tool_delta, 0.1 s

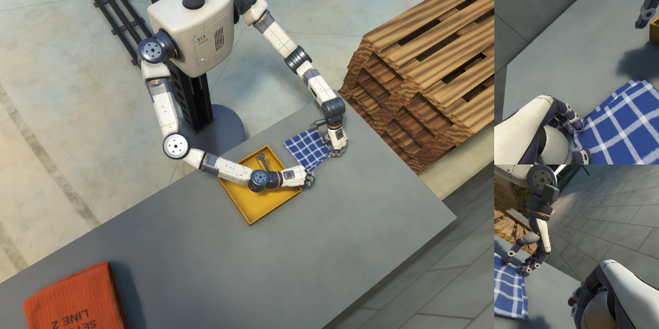R 261 1119 445, 66 74 12, 73 -67 13, 0, tips 21 44 80, 18 48 125, 6 44 75, -10 41 66, -22 39 60. L 376 1176 601, -10 98 14, -56 -17 81, 31, tips 15 -24 124, 21 -70 125, 4 -69 125, -12 -70 121, -27 -73 109. Base. Camera 2006, 2 91 40, 100 -2 0

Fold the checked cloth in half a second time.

R500500500t500500500i499501500m500500501r500499500l500500500 L499493501506500501492t500496500i500505500m500505500r500505500l500504500
